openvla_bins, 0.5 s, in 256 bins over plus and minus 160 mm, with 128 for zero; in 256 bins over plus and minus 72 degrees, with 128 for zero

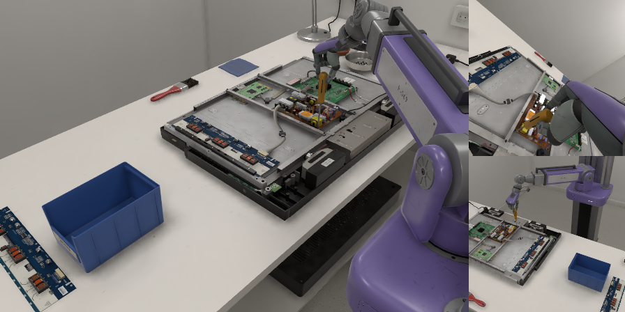R 255 -227 1221, 3 80 60, -66 -43 61, 2, tips 16 30 122, 16 62 122, 7 32 70, -8 29 64, -17 30 57. Camera 1596, -2 -80 -59

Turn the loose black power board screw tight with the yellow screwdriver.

128 128 128 128 102 109 0 128 128 128 128 128 128 128 128 128 128 128 128 128 128 128
